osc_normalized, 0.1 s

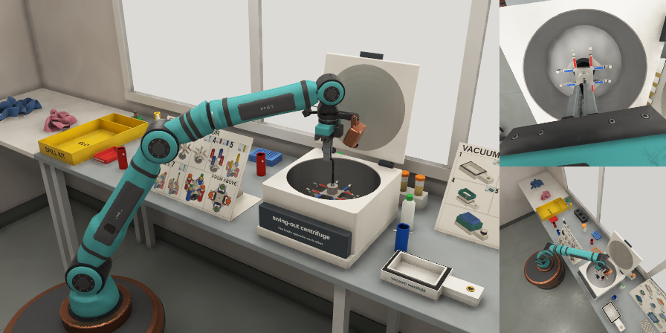R 677 -586 1071, 0 0 -100, 96 30 0, 5. Base. Camera -511 -1527 1773, 60 67 -44, 73 -68 -3

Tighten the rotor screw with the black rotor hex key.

[0.001, -0.002, 0.000, -0.002, 0.000, -0.005, 0.56, 0.000, 0.000, 0.000]
